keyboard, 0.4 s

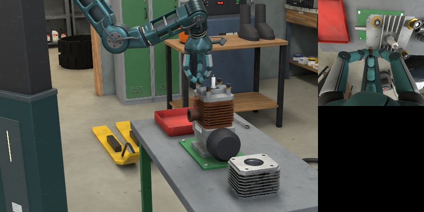R 124 403 1599, 0 100 0, -20 0 -98, 12, tips 0 -15 151, 11 7 151, -12 7 151. Base. Camera 664, -1 30 95, 100 3 0

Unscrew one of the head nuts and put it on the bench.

> a1 f1 k1 e47 z3 thumb 0 2 1 index 3 1 1 middle -3 1 1
